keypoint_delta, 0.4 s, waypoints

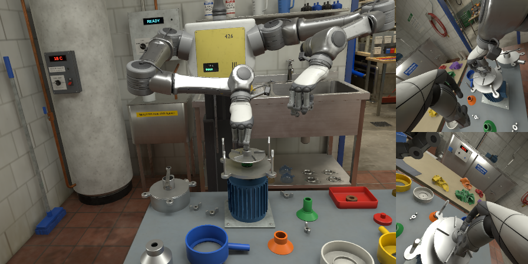R 127 359 854, 1 100 -1, -19 0 -98, 2, tips 18 38 123, 19 64 123, 7 48 68, -11 47 61. L 296 261 857, 0 100 1, 77 0 63, 9, tips 17 -33 122, 18 -69 124, 7 -47 80, -11 -43 72. Base. Camera 602, -2 32 95, 100 7 0

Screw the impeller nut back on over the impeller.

R500501499497499506502499497t500496500i500503500m500500501r500500500 L500500500497500496504500501t500500500i500500501m500500500r500500500 B500500500
